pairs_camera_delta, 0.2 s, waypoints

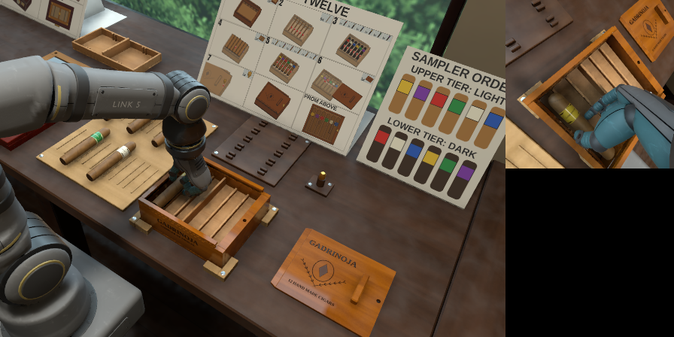R -135 29 816, -57 32 76, 64 76 15, 12, tips 12 23 104, 13 58 105, 5 38 53. Base. Camera 656, 8 -70 -71

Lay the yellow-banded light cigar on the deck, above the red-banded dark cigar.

position x=+0 y=-5 z=-5 rotation rx=-0.2 ry=+0.6 rz=+0.0 grip=+3 thumb thumb_x=+1 thumb_y=-4 thumb_z=+1 index index_x=+0 index_y=+1 index_z=+0 middle middle_x=+0 middle_y=+0 middle_z=+0 | base forward=+0 left=+0 turn_left=+0.0
